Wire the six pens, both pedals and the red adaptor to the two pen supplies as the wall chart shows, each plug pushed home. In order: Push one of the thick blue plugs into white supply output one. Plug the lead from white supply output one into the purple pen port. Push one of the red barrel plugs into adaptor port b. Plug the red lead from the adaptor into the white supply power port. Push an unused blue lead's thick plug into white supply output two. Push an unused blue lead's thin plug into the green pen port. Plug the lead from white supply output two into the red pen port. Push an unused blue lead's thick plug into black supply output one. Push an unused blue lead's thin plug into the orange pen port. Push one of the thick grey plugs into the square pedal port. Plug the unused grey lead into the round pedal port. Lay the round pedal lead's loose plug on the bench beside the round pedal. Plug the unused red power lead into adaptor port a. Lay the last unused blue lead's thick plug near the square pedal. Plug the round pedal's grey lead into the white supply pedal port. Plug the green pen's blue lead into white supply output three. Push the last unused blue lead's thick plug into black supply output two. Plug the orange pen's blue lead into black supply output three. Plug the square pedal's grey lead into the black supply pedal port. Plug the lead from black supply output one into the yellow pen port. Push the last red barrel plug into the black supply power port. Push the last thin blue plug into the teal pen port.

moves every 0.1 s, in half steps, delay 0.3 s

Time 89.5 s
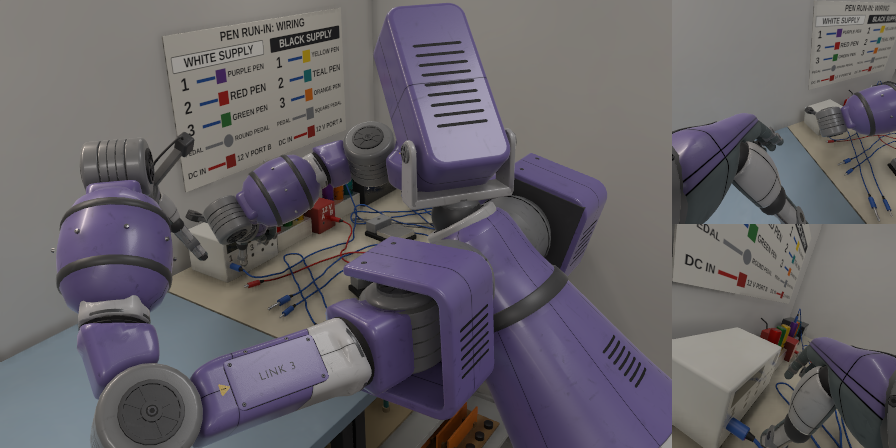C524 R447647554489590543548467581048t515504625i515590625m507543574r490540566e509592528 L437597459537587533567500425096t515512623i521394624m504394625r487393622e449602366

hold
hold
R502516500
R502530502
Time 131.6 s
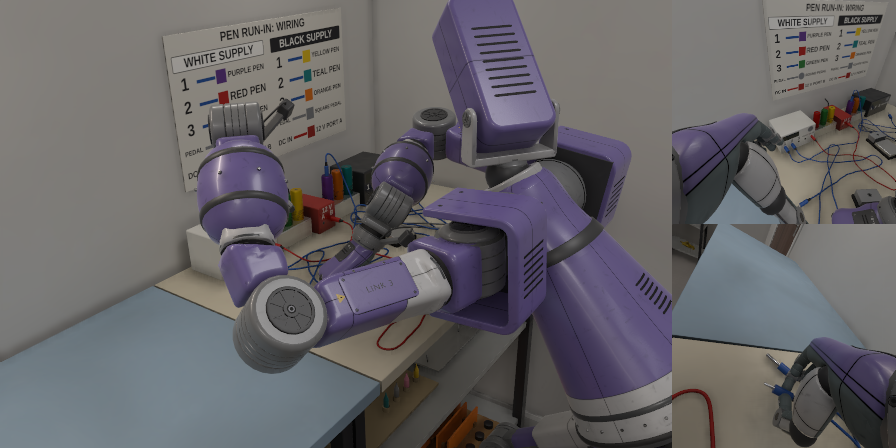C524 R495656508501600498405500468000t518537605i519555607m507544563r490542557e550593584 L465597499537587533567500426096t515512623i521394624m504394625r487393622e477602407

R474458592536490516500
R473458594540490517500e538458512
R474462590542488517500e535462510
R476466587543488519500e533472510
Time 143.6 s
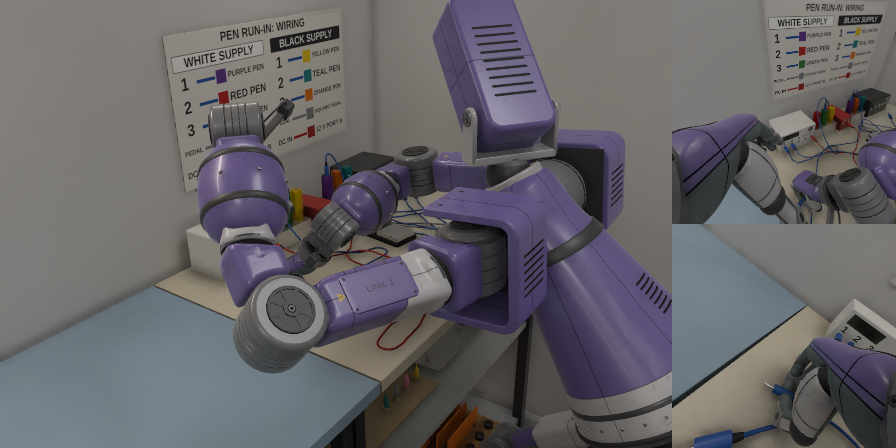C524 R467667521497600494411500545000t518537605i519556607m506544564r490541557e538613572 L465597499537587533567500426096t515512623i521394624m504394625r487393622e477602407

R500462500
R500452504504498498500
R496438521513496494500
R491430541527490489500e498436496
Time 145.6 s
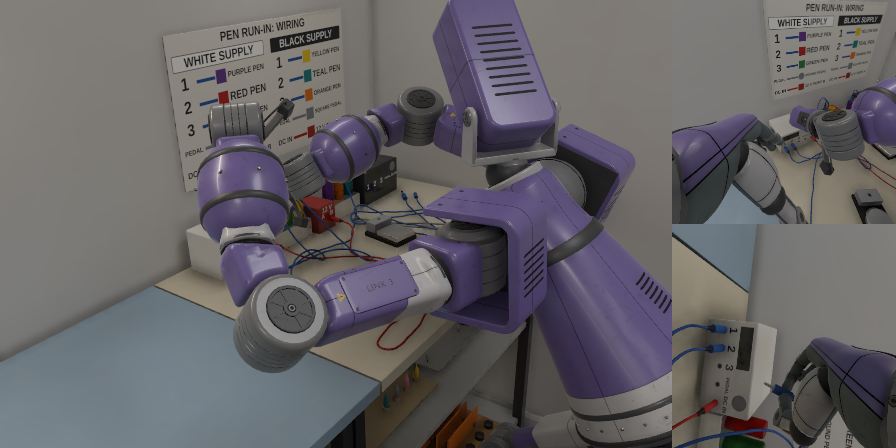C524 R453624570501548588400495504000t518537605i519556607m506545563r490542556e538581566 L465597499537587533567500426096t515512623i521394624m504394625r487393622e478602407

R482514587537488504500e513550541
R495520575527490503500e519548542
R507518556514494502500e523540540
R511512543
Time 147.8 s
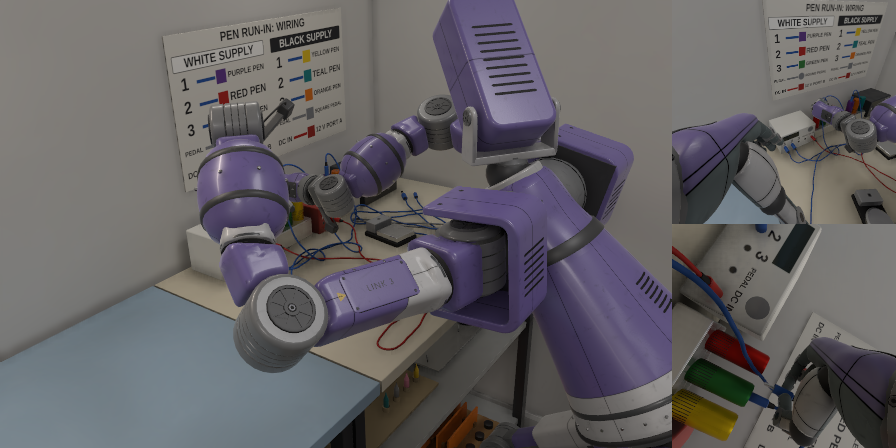C524 R463626599487510599401494487000t518537605i519556607m506545563r490543556e554590587 L465597499537587533567500426096t515512623i521394624m504394625r487393622e478601407

R462496498
R460496501
R466496502
R474498503
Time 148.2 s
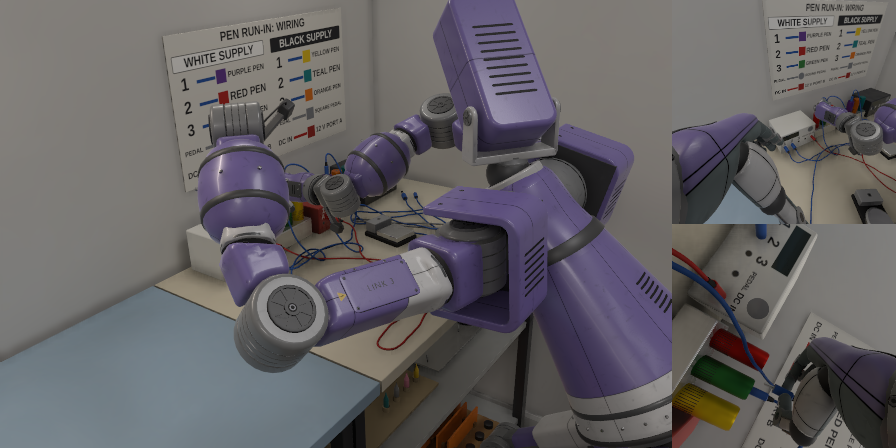C524 R462625598487510599401494488000t518537605i519556607m506545563r490543556e552591586 L465597499537587533567500426096t515512623i521394624m504394625r487393622e478601407

R484498502
hold
R500500500
hold
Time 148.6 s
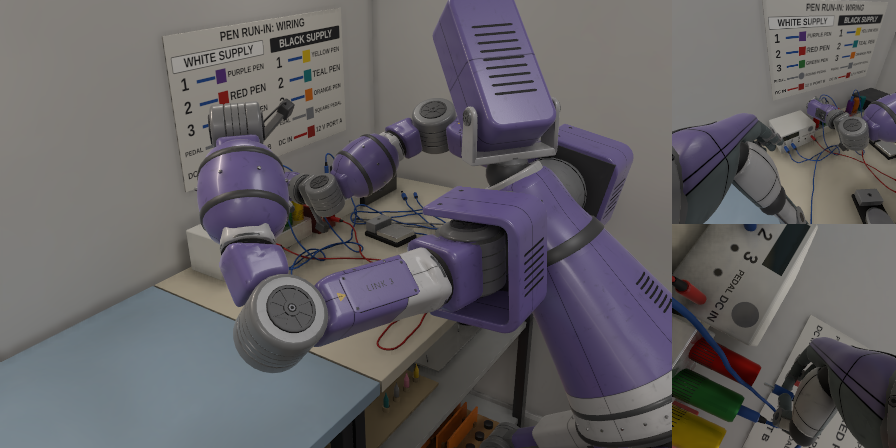C524 R455625599488510599401494488000t518537605i519556607m506545563r490543556e549592583 L465597499537587533567500426096t515512623i521394624m504394625r487393622e478601407

hold
R502504502e500492498
R502506502e498498498
R502506500e500500500
R502508500
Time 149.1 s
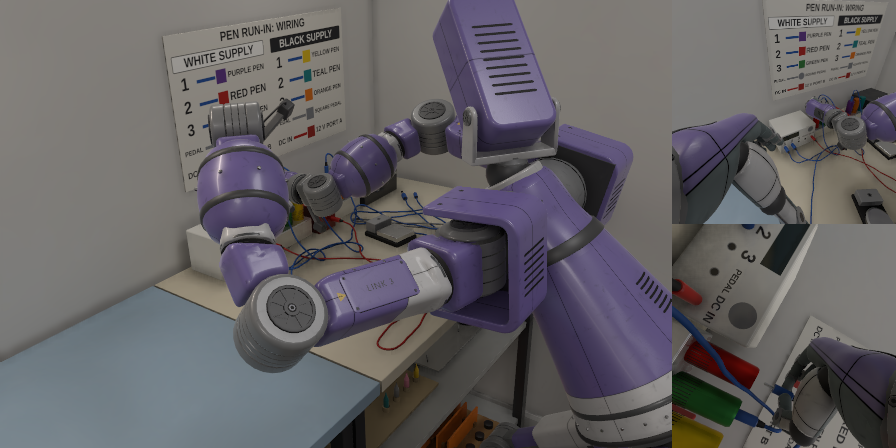C524 R455625599487510599401494488000t518537605i519556607m506545563r490543556e549592583 L465597499537587533567500426096t515512623i521394624m504394625r487393622e478601407

R502508502
R500512500
R500512500
R500512500
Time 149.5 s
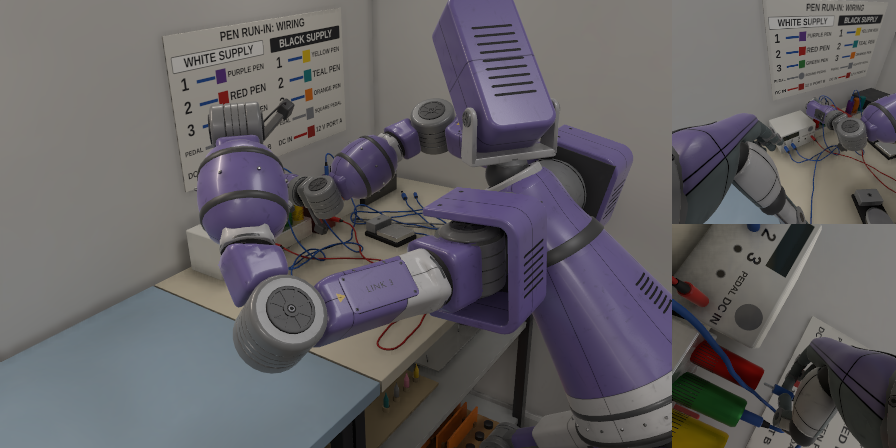C524 R456626599487510599401494488000t518537605i519556607m506545563r490543556e549592583 L465597499537587533567500426096t515512623i521394624m504394625r487393622e477602407

R500508500
hold
hold
hold
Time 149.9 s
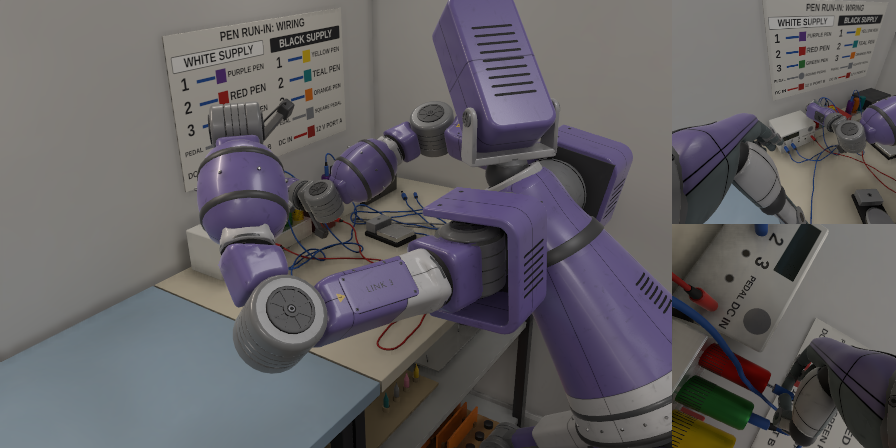C524 R456628599487510599401494488000t518537605i519556607m506545563r490543556e548594583 L465597499537587533567500426096t515512623i521394624m504394625r487393622e477602407

R500504500
R500506500
R500510500
R500514500
R500516500
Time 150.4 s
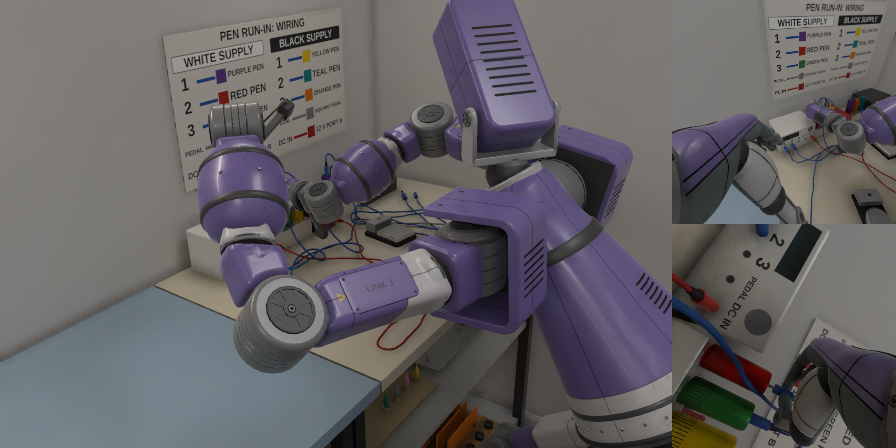C524 R456629599487510599401494488000t518537605i519556607m506545563r490543556e548594583 L465597499537587533567500426096t515512623i521394624m504394625r487393622e477602407

R500516500
R500518500t504518490
R500522502
R500524502
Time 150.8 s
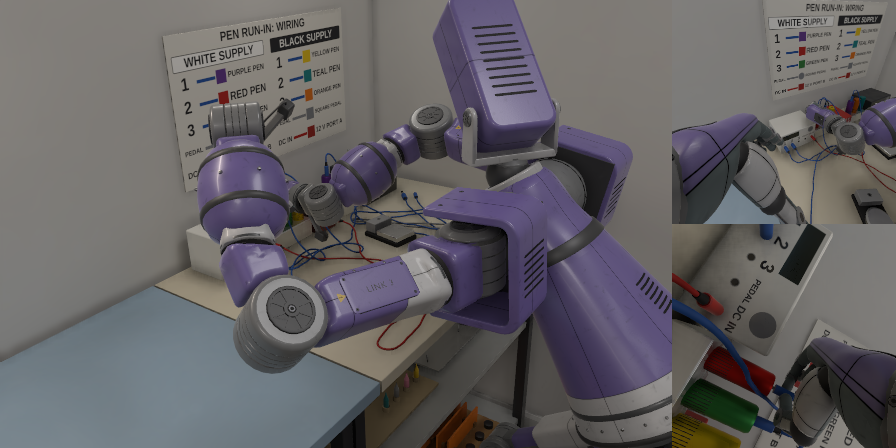C524 R456630599487510599401493488000t517537605i519556607m506545563r490543556e548595583 L466597499537587533567500426096t515512623i521394624m504394625r487393622e477602407

R500524502
R502522500
hold
hold
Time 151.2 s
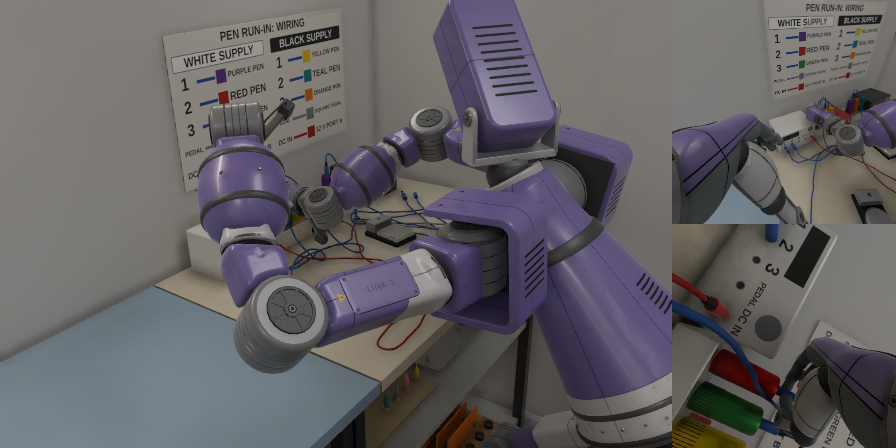C524 R456631599487509599401493488000t516537605i519556607m506545563r490543556e548596583 L466597499537587533567500426096t515512623i521394624m504394625r487393622e478602407

Rt504519488i504481487
R500518500t503514492i503485491
R500510500t501505497i501494497
R500500502t501499500i501500500
R500498502t501499500i500501500
Rt501498500i500501499
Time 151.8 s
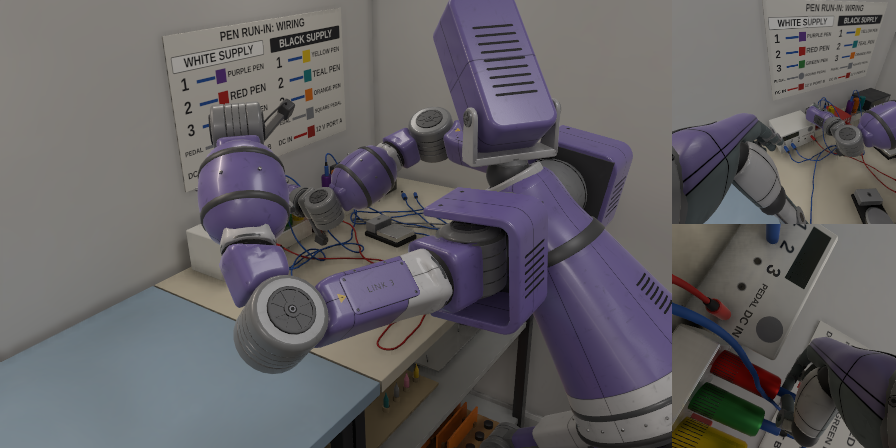C524 R456632599487510599401493488000t515537605i519556608m506545563r490543556e548596583 L466597499537587533567500426096t515512623i521394624m504394625r487393622e478602407

R502498500t500498501i499502499
R502500496t500494500i499506499m500500502r500499502
R501504488t501492501i499509500m500499506r500499505
R501504478t501494500m500498507r500499505
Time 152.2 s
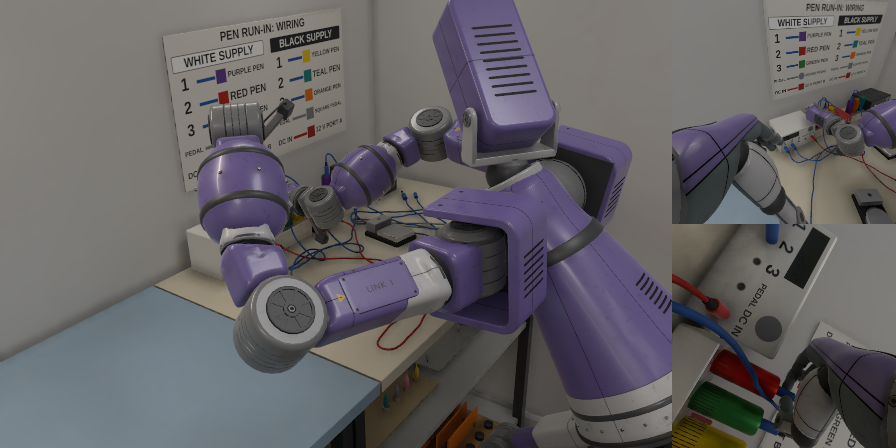C524 R456631599487510599401494488002t515535605i518559607m506545563r490543556e548596583 L465597499537587533567500426096t515512623i521394624m504394625r487393622e477602407

R502484468498504498500t502497501i500503501m500499507r500499505e489506491
R506462463494512499500m500500506r500499505
R521450469484528500500r500499504
R538450481478540501500r500499503
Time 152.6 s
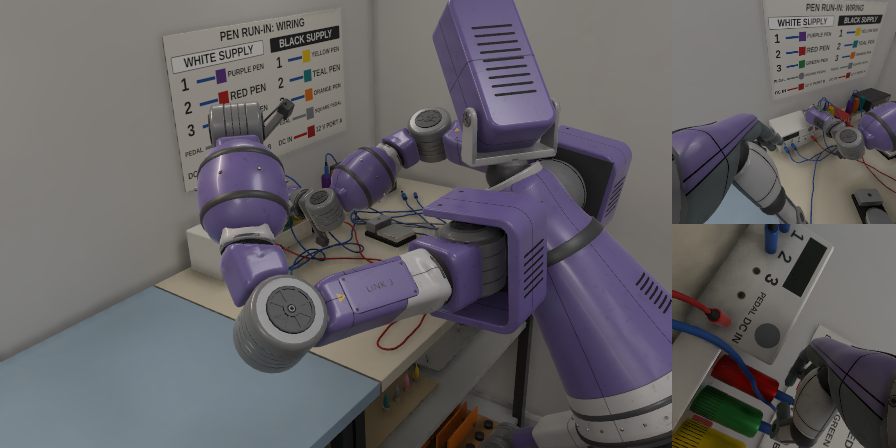C524 R456631594488510599401494489013t516527606i517567608m506543570r490542561e547597582 L465597499537587533567500426096t515512623i521394624m504394625r487393622e477602407

R554472500474548503500
R560494517474550505500e495492493
R561508525473550507500e498494496
R556510528475550509500
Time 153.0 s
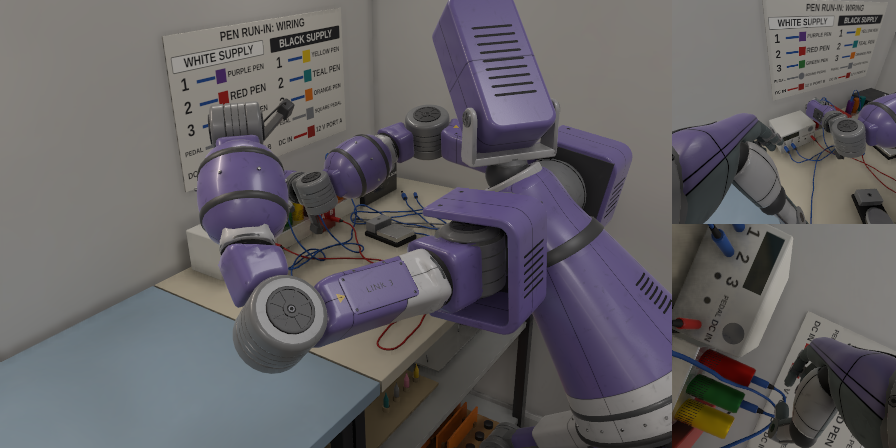C524 R464622591512524596401494514013t517527607i518567608m506543574r490541566e544594579 L465597499537587533567500426096t515512623i521394624m504394625r487393622e477602407

R554512528475550511500
R554514528475550513500
R552512528478550517500e503508506
R550512528480548516500e507486505
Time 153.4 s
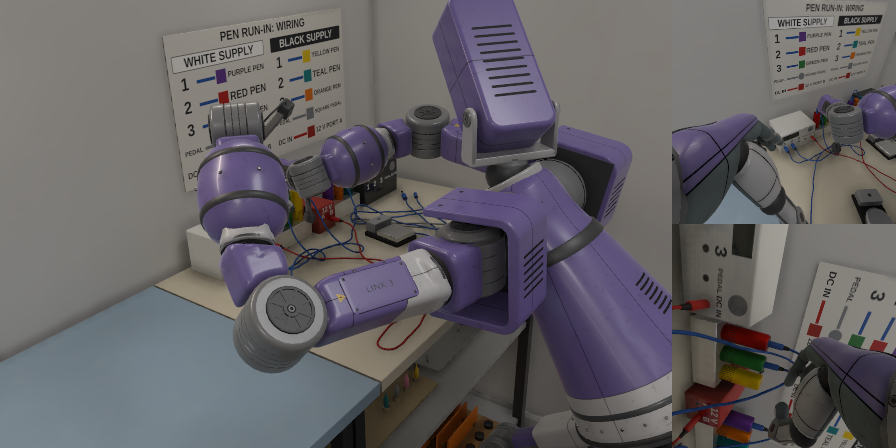C524 R477625595542543580413494549013t517527607i518567608m506543574r490540566e544594579 L465597499537587533567500426096t515512623i521394624m504394625r487393622e477602407

R548512529482548518500e513466505
R548512531484548520500e513464507
R548512531485550524500e517468508 Le500498498
R548514529485548524500e520478514
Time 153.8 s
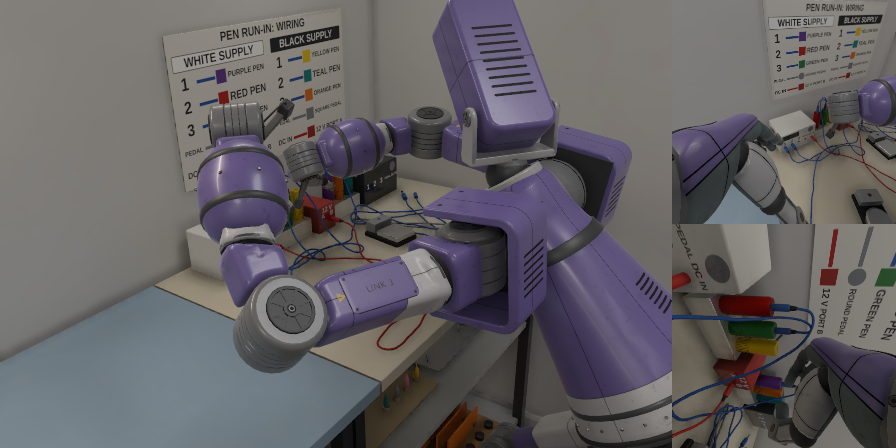C524 R489628600559559554436495576013t517527607i518567608m506543574r490540566e546592581 L465597499537587533567500426096t515512623i521394624m504394625r487393622e478602407

R546512529489546523500e524478515
R546512531491548525500e528482519
R546512531493548527500e531488523
R546514533495548527500e535496526
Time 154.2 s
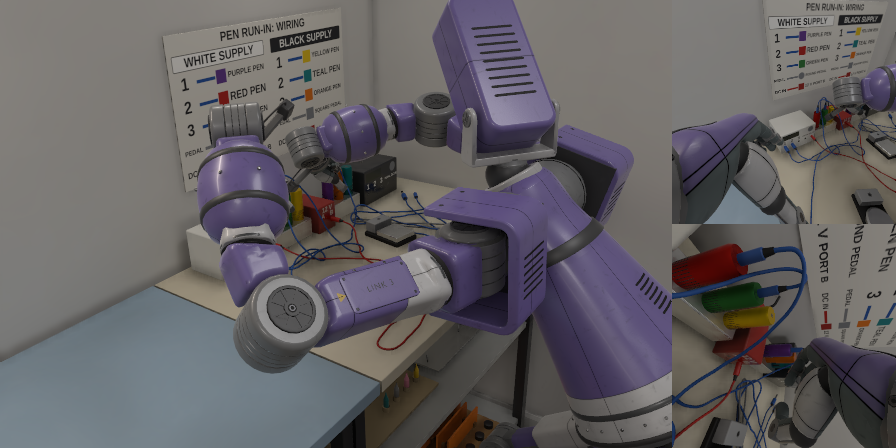C524 R499632605562574526467495594013t517527607i518567608m506543574r490540566e550587583 L465597499537587533567500426096t515512623i521394624m504394625r487393622e478602407

R546516533497548527500e535496526
R546514533499548526500e537490524
R545514537503548526500e539484520
R543516539505548526500e534484516
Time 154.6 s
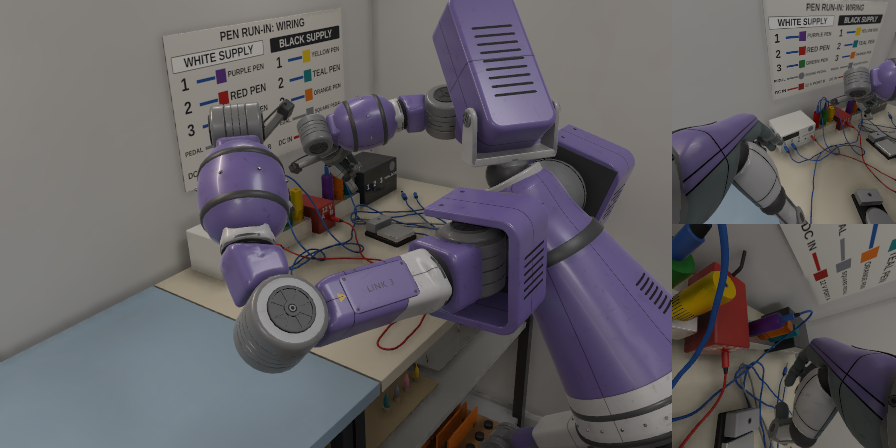C524 R508635611551586503502496600013t517527607i518567608m506543574r490540566e557585588 L465597499537587533567500426096t515512623i521394624m504394625r487393622e478601407

R539514540507548525500e538492518
R539516542509548525500e539504522
R539518542513548525500e539508522
R539518544515548522500
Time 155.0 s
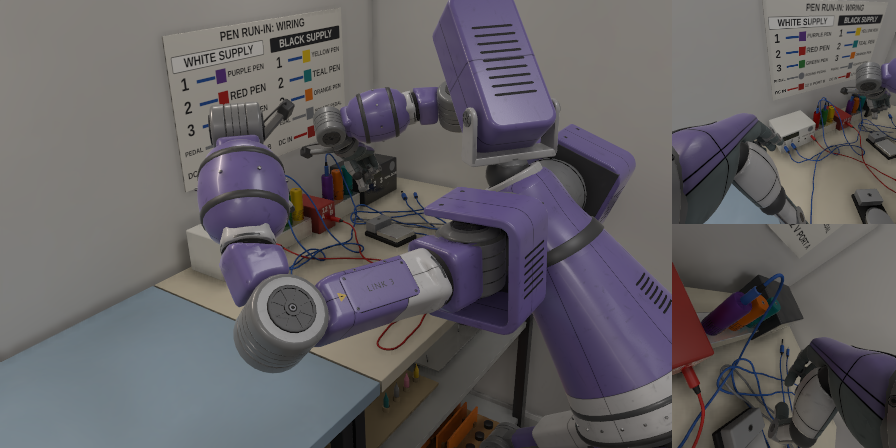C524 R516639619532594490537497593013t517527607i518567608m506543574r490540566e565582592 L465597499537587533567500426096t515512623i521394624m504394625r487393622e478601407

R537518544517548522500
R538520546516548520500
R536520546518546518500
R536520548522548516500
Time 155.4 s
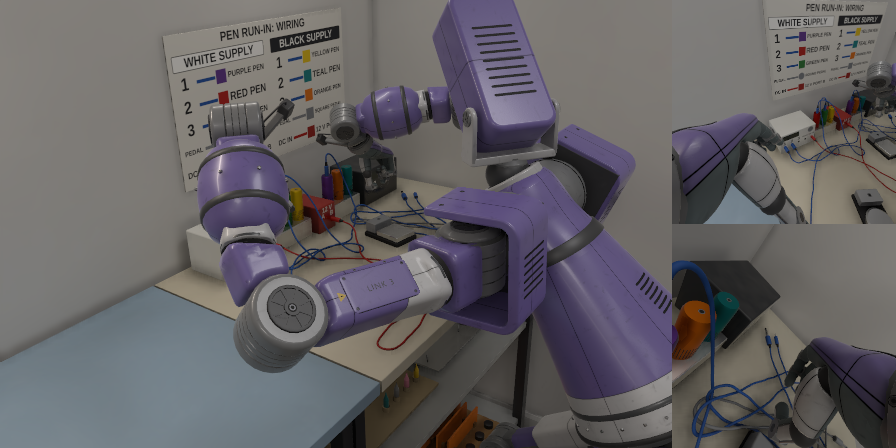C524 R523643628512599492568497574013t517527607i518567608m506543574r490540566e573585597 L465597499537587533567500426096t515512623i521394624m504394625r487393622e478601407

R536522550524548515500
R537524554524548513500
R537524556523546511500e503518506
R537528560525546507500e496518502
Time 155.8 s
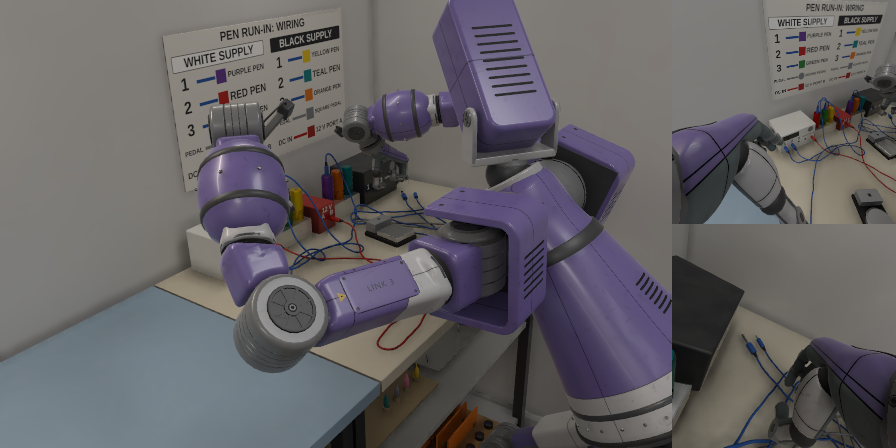C524 R530647639499600505589498546013t517527607i518567608m506543574r490540566e578589600 L465597499537587533567500426096t515512623i521394624m504394625r487393622e478601407

R537528558523540505500
R532528553519532504500
R523526542512518503500
R511524529
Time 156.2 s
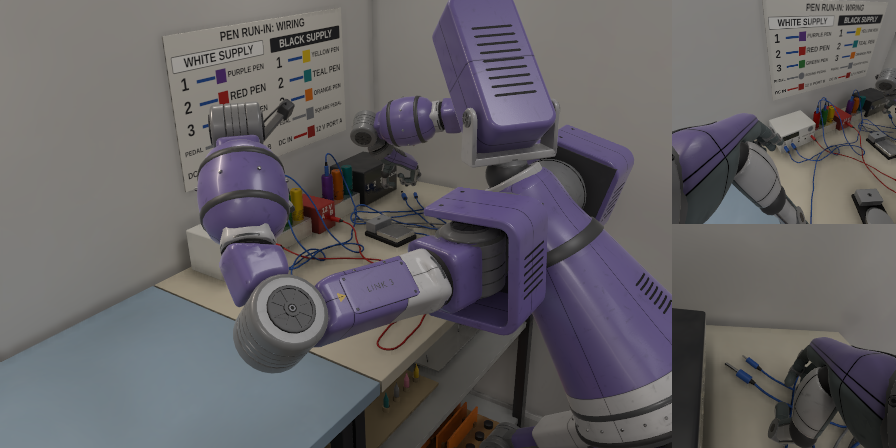C524 R538652651497597522599500515013t517527607i518567608m506543574r490540566e577593601 L465597499537587533567500426096t515512623i521394624m504394625r487393622e478602407

R506516515
R503506506500500500500
hold
hold
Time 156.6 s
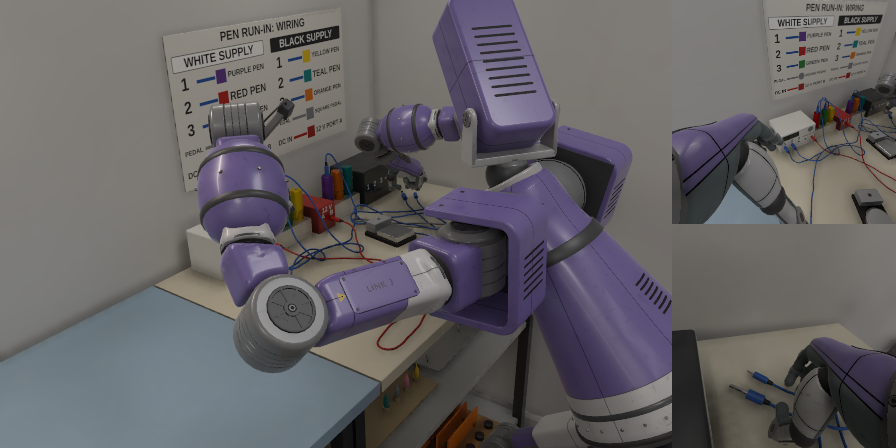C524 R541657658498596527600500507013t517527607i518567608m506543574r490540566e576597601 L465597499537587533567500426096t515512623i521394624m504394625r487393622e478602407

R500516518500508500500
R500530534500516500500
R500536530500516498500
R498532518500512500500
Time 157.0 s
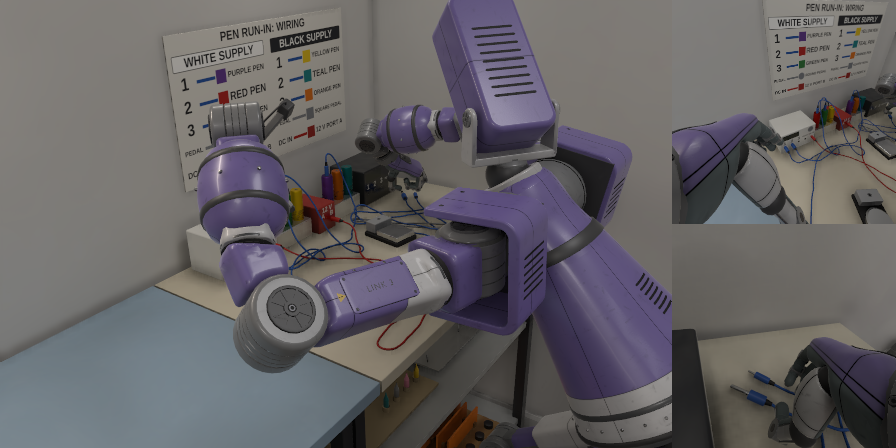C524 R541658660498596527600500505013t517527607i518567608m506543574r490540566e574599600 L466597499537587533567500426096t515512623i521394624m504394625r487393622e478601407

R499528510
R501522506502502500500
R500516504
R500514502
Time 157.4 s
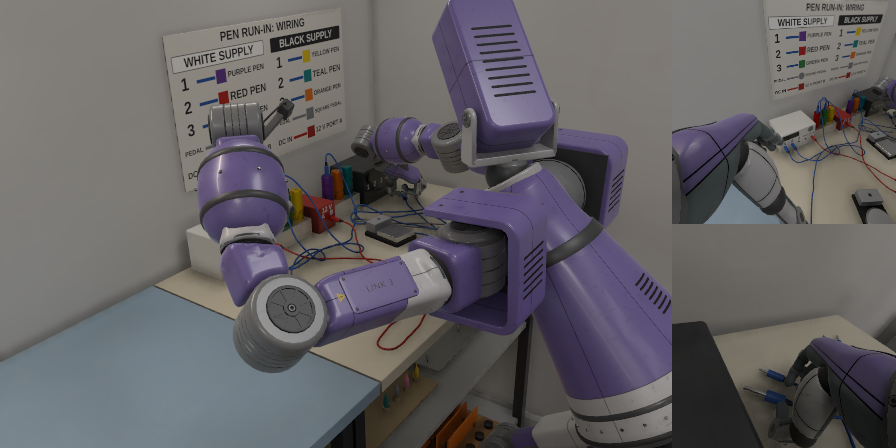C524 R541665664501596527600500496013t517527607i518567608m506543574r490540566e561609594 L465597499537587533567500426096t515512623i521394624m504394625r487393622e478602407

Ri499501501
hold
R500512502
hold
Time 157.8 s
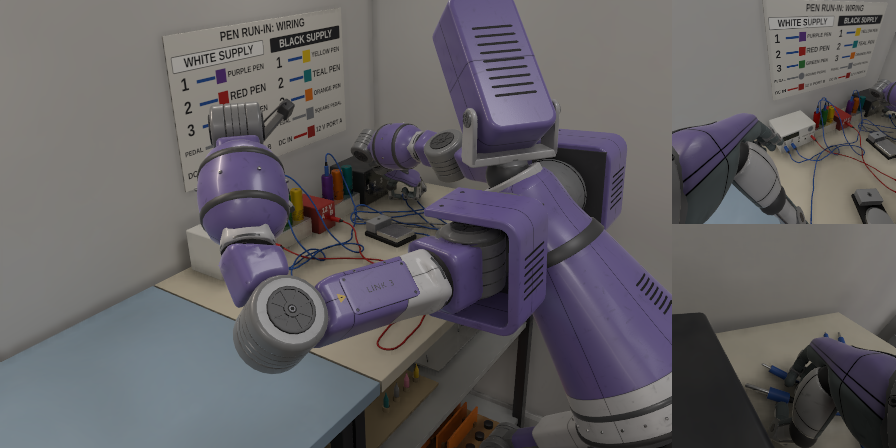C524 R542666664502596528600499495012t517527607i518566607m506543574r490540566e558612592 L465597499537587533567500426096t515512623i521394624m504394625r487393622e478601407

Ri499502502
hold
Ri499503503
R498506504e484510486
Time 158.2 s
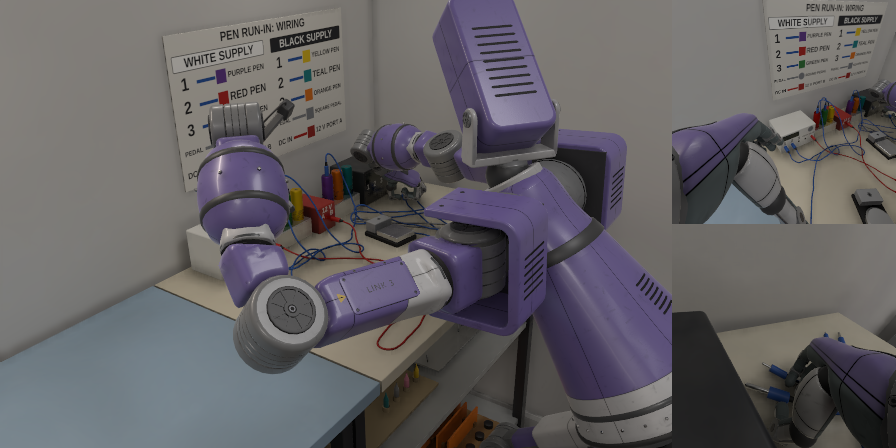C524 R542666664502596528600499495012t517527607i518565606m506543574r490540566e558612592 L465597499537587533567500426096t515512623i521394624m504394625r487393622e478602407

Re478514480
R500506502i499503502
hold
hold
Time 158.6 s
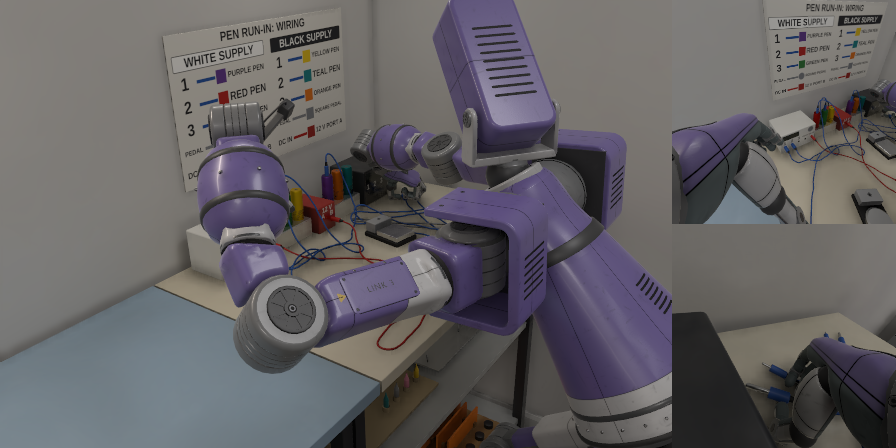C524 R541666665502596528600499496013t517527607i517567608m506543574r490540566e556614590 L465597499537587533567500426096t515512623i521394624m504394625r487393622e478601407

hold
Rt500502500i500499501
R500506502t500505500i501495500
R500504502
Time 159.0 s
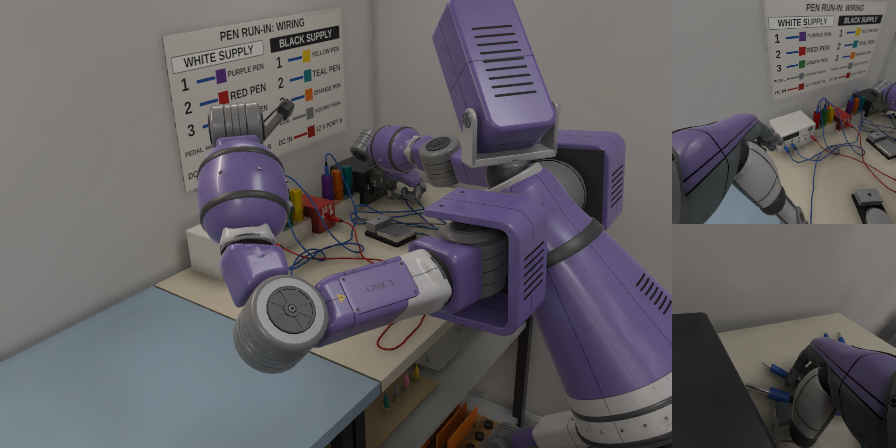C524 R542666665502596528600499495013t517527607i517567608m506543574r490540566e555614589 L465597499537587533567500426096t515512623i521394624m504394625r487393622e478602407

Ri501495500
R498502500t500502500i500495500
Ri500495500
Rt500502500i500495500
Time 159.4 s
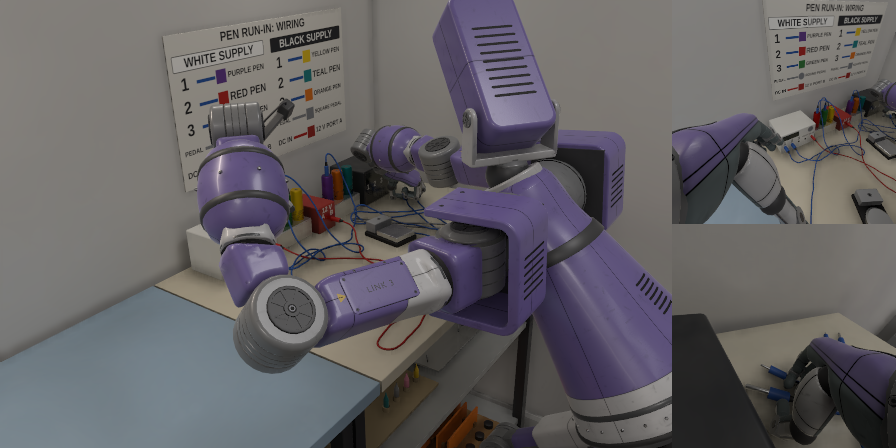C524 R542666665502596528600499495006t517532607i518562608m506543574r490540566e554614589 L465597499537587533567500426096t515512623i521394624m504394625r487393622e478602407

Rt500503500i500500501
Rt501506496i502494496m500500499r500500499
R498502500t502513492i503486491m500500497r500500497
Rt501511493i502487492
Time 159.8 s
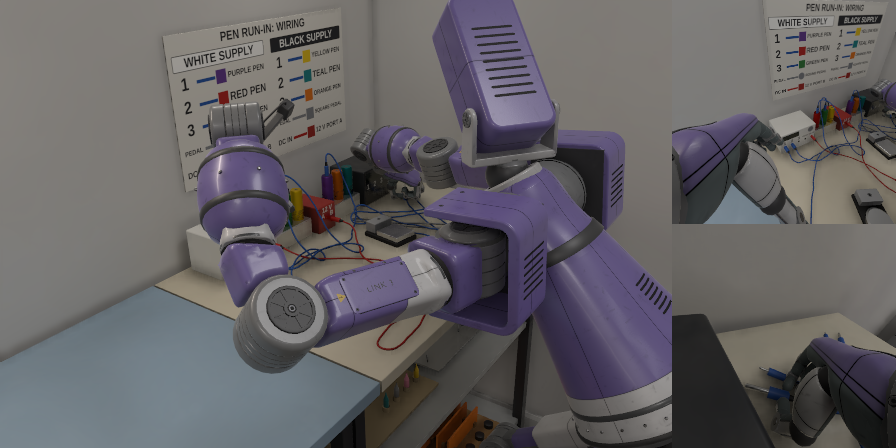C524 R542666665502596528600500495003t517533607i518558608m506543574r490540566e553614588 L465597499537587533567500426096t515512623i521394624m504394625r487393622e478602407

Rt500513493i502485492m500500497r500500497
Rt501514493m500500497r500500497
Ri503485491m500500497
Rt501515491i503485490m500500497r500501497
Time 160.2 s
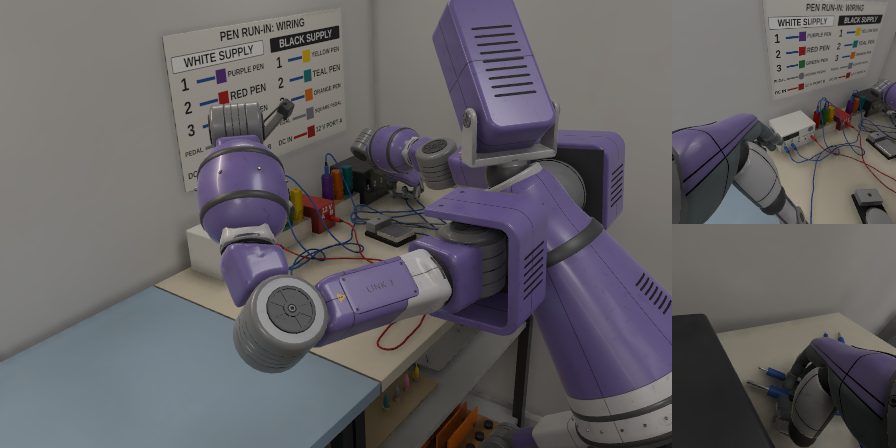C524 R542666664502596528600500496002t519534606i518558608m506543571r490540563e553615588 L465597499537587533567500426096t515512623i521394624m504394625r487393622e478602407

hold
Rt501517490i504484489m500501498r500501498
hold
R500496502t501518489i504483488m500501498r500501499
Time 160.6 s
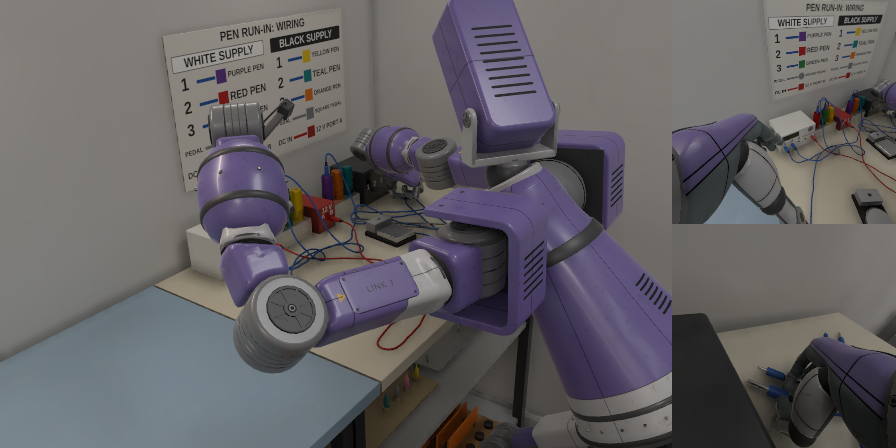C524 R541666664502596528600500496001t519534606i518557608m506544567r490541559e553615588 L465597499537587533567500426096t515512623i521394624m504394625r487393622e478602407

R500488502
R498478502t501519488i504482487r500501499
R496474502
R498472502t501520488i504481486m500500499e525476523
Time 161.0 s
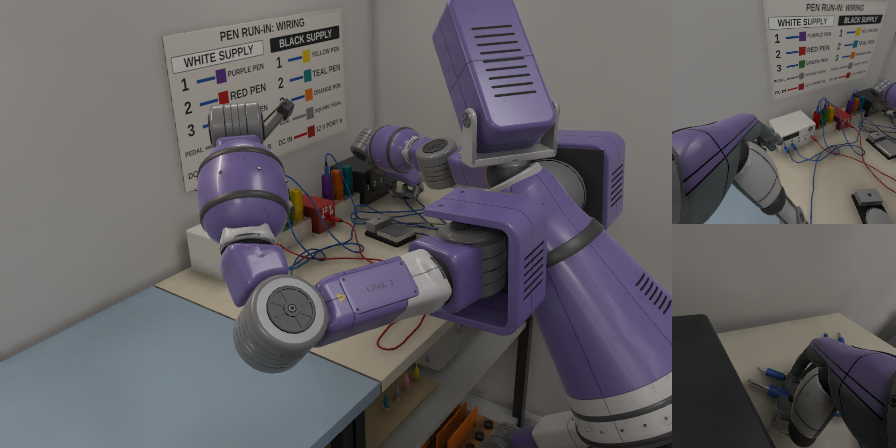C524 R541665665501596527600500496002t519534607i518557608m506545565r490542558e553614588 L465597499537587533567500426096t515512623i521394624m504394625r487393622e478602407

R500474504e527476521
R500480500500498500500t501521487i504480485m500500499r500500499e531476527
R498488496500494500500e550474532
R499494490500490500500
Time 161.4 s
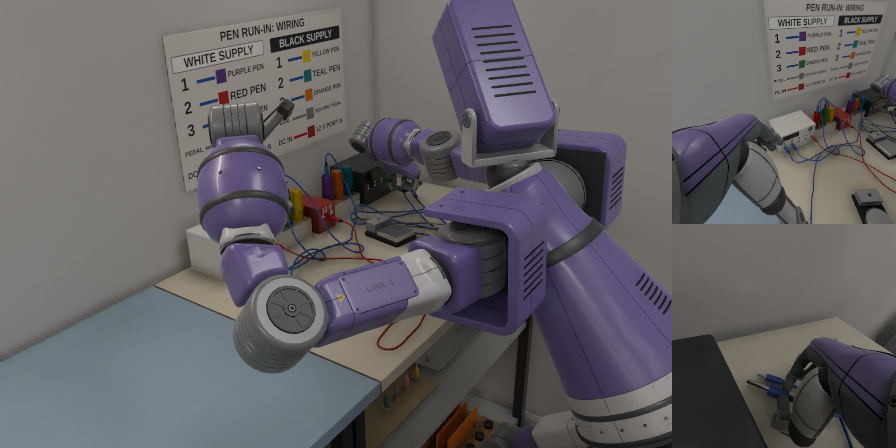C524 R541659665501596528600500496002t519534607i519557608m506545564r490543557e557609591 L465597499537587533567500426096t515512623i521394624m504394625r487393622e478602407

R502498482498484500500
R503496477498478502500
R503496473500474502500
R501496472500470500500
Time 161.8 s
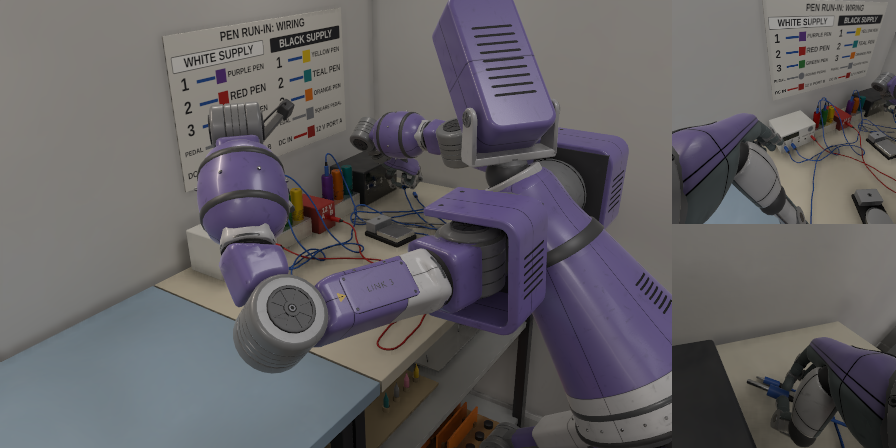C524 R541658663500596528600499503002t519534607i519557608m506545563r490543556e569604598 L465597499537587533567500426096t515512623i521394624m504394625r487393622e478601407

R499496474498468500500
R501496472498468500500
R502496470498470500500
R503496471498474500500
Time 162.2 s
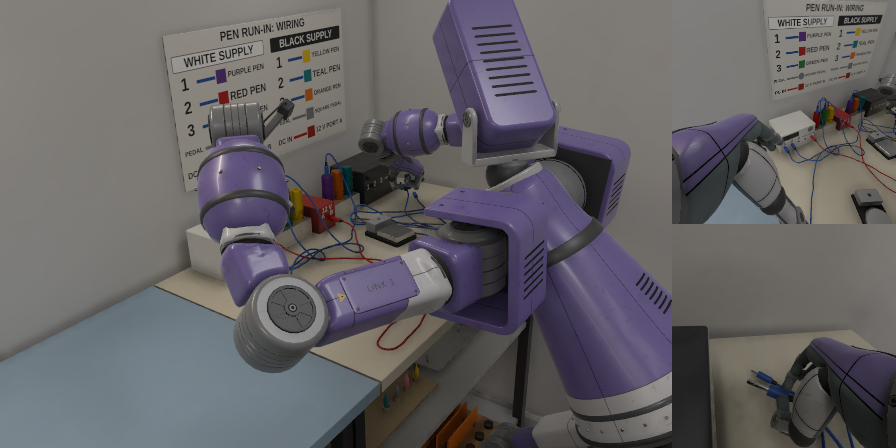C524 R541657658494596527597500523002t519534607i519557608m506545563r490543556e584601603 L465597499537587533567500426096t515512623i521394624m504394625r487393622e478601407

R500498484
R500500496500496500500
hold
hold
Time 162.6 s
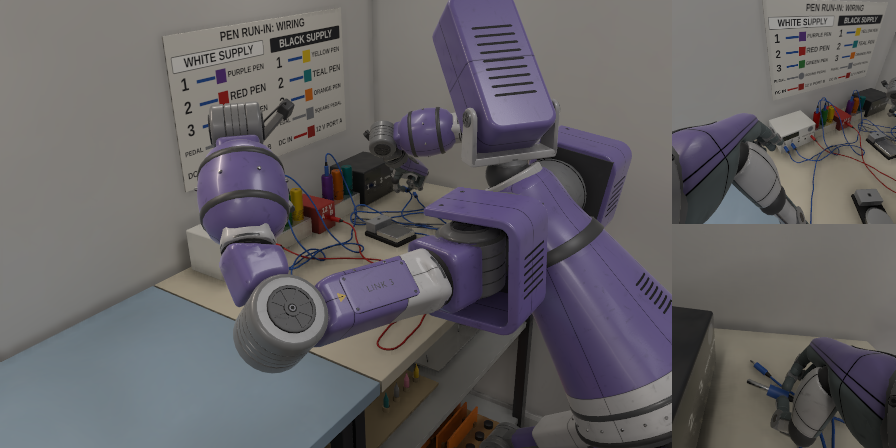C524 R541656653489596525592500540002t519534607i519557608m506545563r490543556e592599604 L465597499537587533567500426096t515512623i521394624m504394625r487393622e478601407

R495480478500488500500e516482500
R491462457502474502500
R490474451502466502500
R489504459502462502500
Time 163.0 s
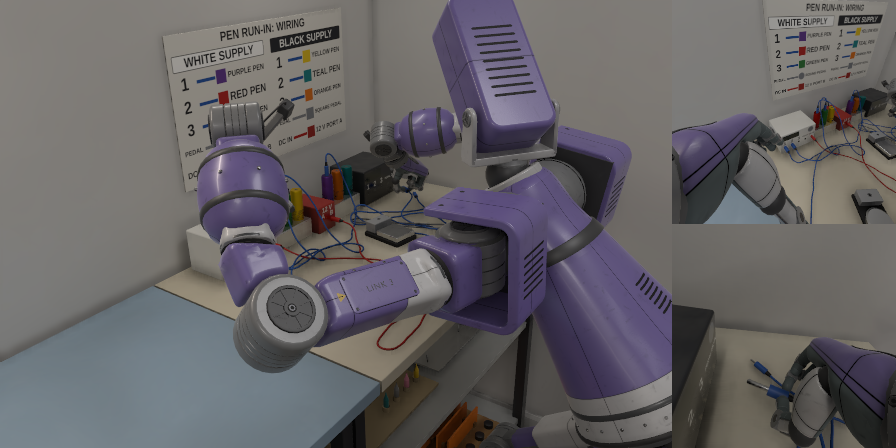C524 R541655651488596525590500543002t519534607i519557608m506545563r490543556e593598604 L465597499537587533567500426096t515512623i521394624m504394625r487393622e478602407

R479526478502460502500
R469534496500460504500
R463530514500468504500
R461522527500476502500
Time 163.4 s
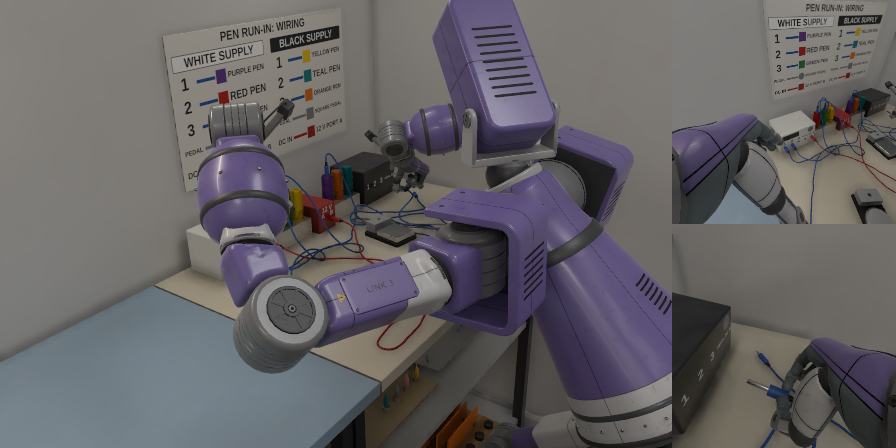C524 R538654643480595523576500565002t519534607i519557608m506545563r490543556e601597605 L465597499537587533567500426096t515512623i521394624m504394625r487393622e477602407

R465514528500486502500e474498499
R471506524e474496499 Le500498500
R483502512
hold
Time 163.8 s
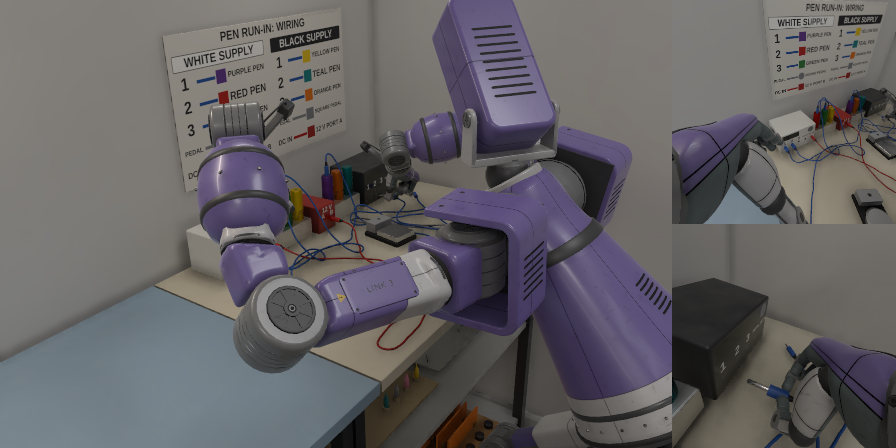C524 R530659647475595519563501578002t519534607i519557608m506545563r490543556e598599605 L465597499537587533567500426096t515512623i521394624m504394625r487393622e478601407

R500496502
R502500500502500500500
R500500500
hold
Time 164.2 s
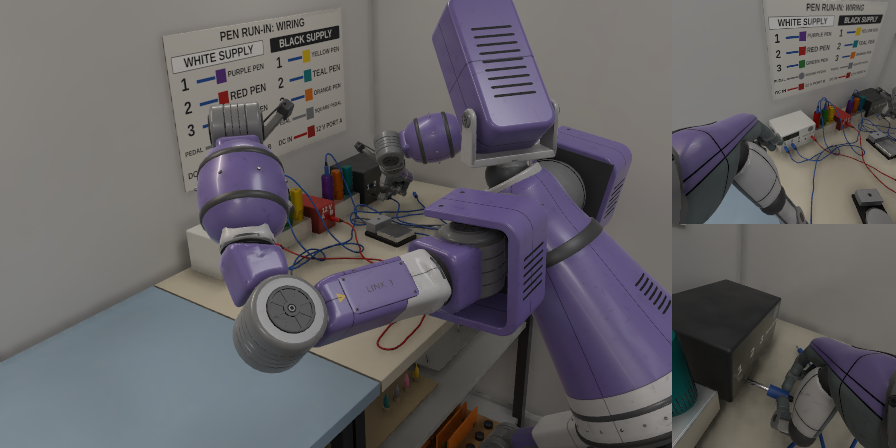C524 R527659649474595519562501578002t519534607i519557608m506545563r490543556e596599605 L465597499537587533567500426096t515512623i521394624m504394625r487393622e478602407

hold
R496500502
R493500505
R491502505
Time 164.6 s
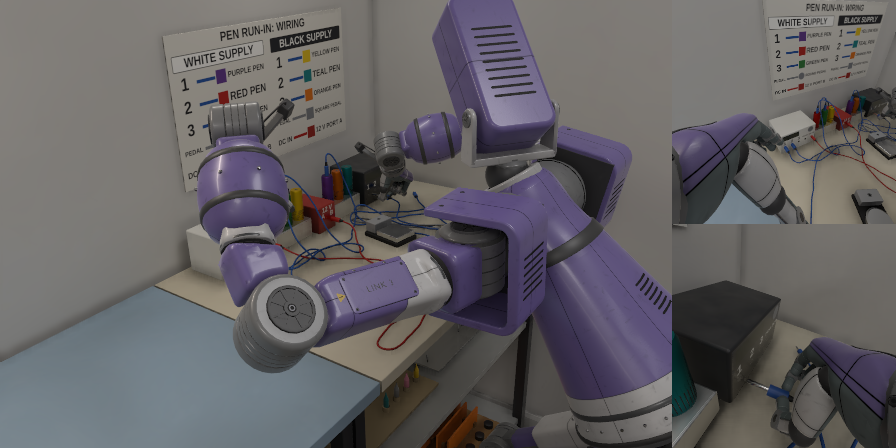C524 R527659649475595520562501578002t519534607i519557608m506545563r490543556e596599605 L465597499537587533567500426096t515512623i521394624m504394625r487393622e478602407

R491500505
R491500507
R491500507
R491502507
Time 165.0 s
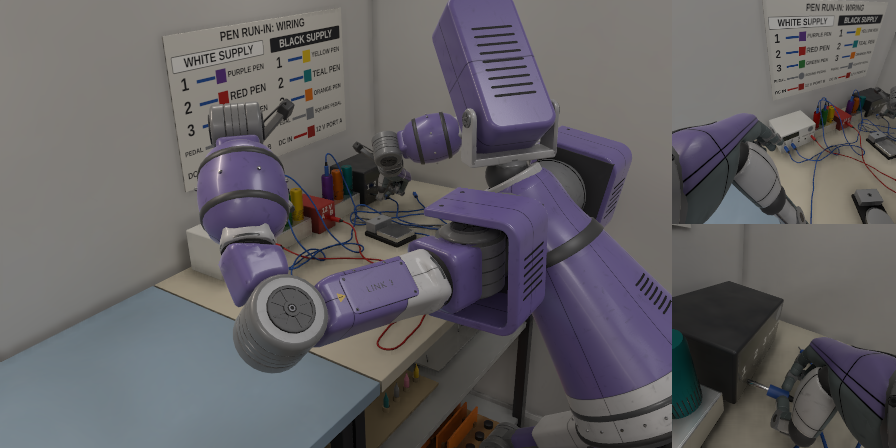C524 R526659650475595520562501578002t519534607i519557608m506545563r490543556e594599605 L465597499537587533567500426096t515512623i521394624m504394625r487393622e478602407

R491500507
R491500507
R491500507
R491500507
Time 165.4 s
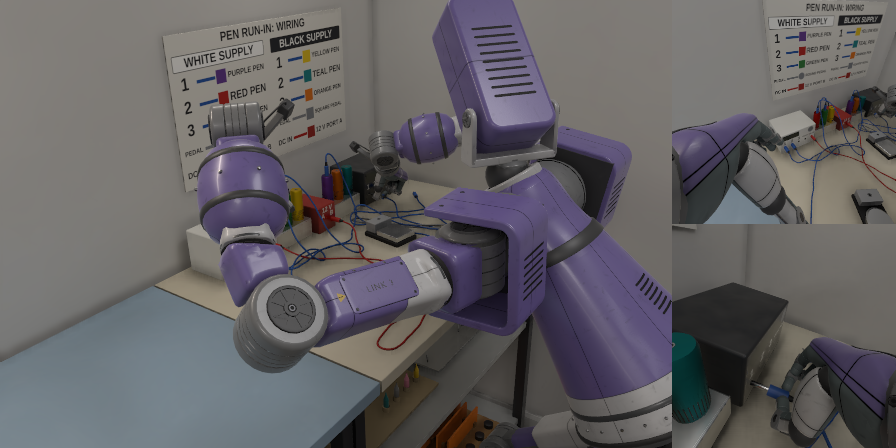C524 R524659651475595520562501578002t519534607i519557608m506545563r490543556e592599605 L465597499537587533567500426096t515512623i521394624m504394625r487393622e478602407

R491500507
R489500507
R489500507
R489500509
